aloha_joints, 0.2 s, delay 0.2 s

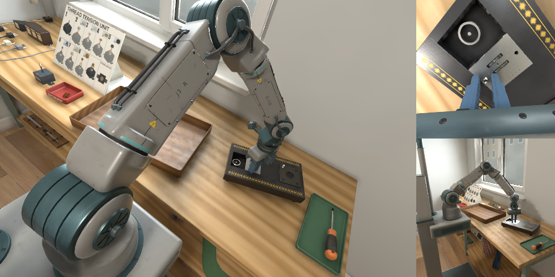R joints -5 53 -31 99 39 40 62, 569 -158 64, 0 0 -100, 94 -33 0, 16. Torso joints 532. Base. Camera 3 -196 662, 66 29 -69, 55 -81 18
[-0.085, 0.920, -0.541, 1.719, 0.689, 0.699, 1.081, 0.15, 0.532, 0.000, 0.000, 0.000]

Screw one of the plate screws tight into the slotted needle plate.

[0.065, 0.865, -0.327, 1.720, 0.433, 0.625, 0.351, 0.15, 0.532, 0.000, 0.000, 0.000]
